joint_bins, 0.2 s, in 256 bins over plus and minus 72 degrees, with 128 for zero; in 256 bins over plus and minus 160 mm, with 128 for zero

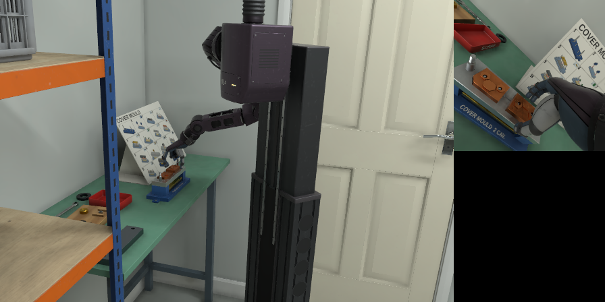R joints -48 4 39 112 20 -39 17, 129 -416 91, 0 -1 -100, 71 -71 1, 50, tips 13 8 104, 20 70 105, 5 70 105, -8 34 55, -18 32 49. Torso joints 870. Base. Camera 741 1111 663, -47 -83 -30, -88 48 4

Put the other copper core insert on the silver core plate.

127 128 129 130 130 126 129 160 128 128 128 128 128 128 128 128 128 128 128 128 128 128 128 128 128 128 128
